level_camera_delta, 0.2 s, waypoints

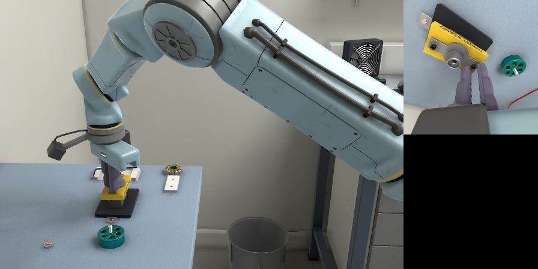R -178 433 785, 0 100 0, 67 0 -74, 10. Base. Camera 502, 0 40 92, 100 1 0

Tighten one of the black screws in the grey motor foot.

R499499498500441500500 B500500500
